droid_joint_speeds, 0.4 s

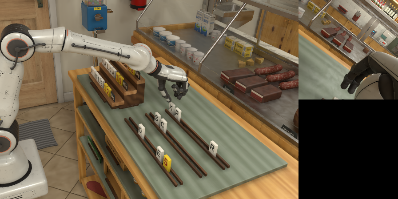R joints 8 11 96 10 28 -28, 753 -46 113, 23 1 -97, 97 2 23, 24, tips 21 44 177, 34 89 178, 9 89 178, -14 57 94, -31 56 84. Torso joints 345. Base. Camera 86 -1033 784, 42 75 -51, 89 -45 6

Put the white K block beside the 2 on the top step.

[0.01, 0.02, 0.03, 0.06, -0.06, -0.05, 0.83, 0.000, 0.000, 0.000, 0.000, 0.000, 0.000, 0.000, 0.000, 0.000, 0.000, 0.000, 0.000, 0.000, 0.000, 0.000, 0.000, 0.000, 0.000, 0.000]
